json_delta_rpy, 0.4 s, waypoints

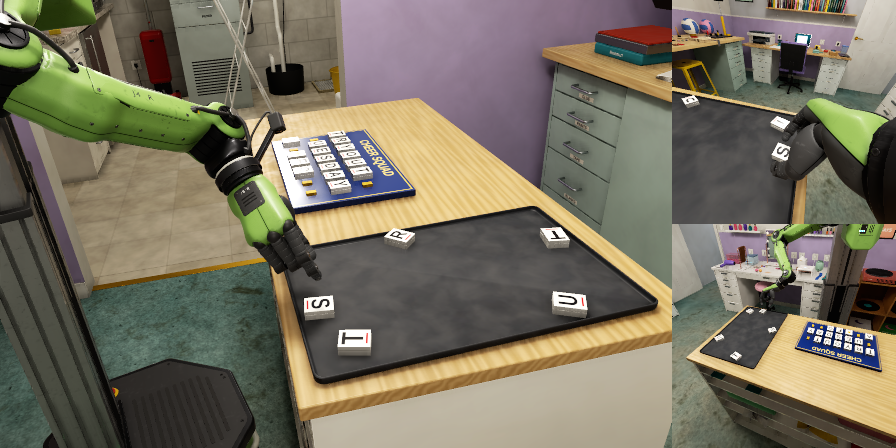R 285 -530 948, 44 -19 -88, -29 -95 5, 23, tips 15 20 124, 15 74 125, 7 44 74, -10 40 66. Base. Camera 58 -1112 1344, 37 80 -48, 89 -45 -7

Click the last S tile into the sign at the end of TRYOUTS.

{"arm": {"position": {"x": -26.9, "y": -16.0, "z": -0.8}, "rotation": {"roll": -0.9, "pitch": -2.3, "yaw": -5.6}, "grip": 0.25, "thumb": {"thumb_x": 0.1, "thumb_y": -0.3, "thumb_z": 0.0}, "index": {"index_x": 0.0, "index_y": 0.2, "index_z": 0.0}, "middle": {"middle_x": 0.0, "middle_y": 0.0, "middle_z": 0.1}, "ring": {"ring_x": -0.2, "ring_y": 0.0, "ring_z": 0.6}}}
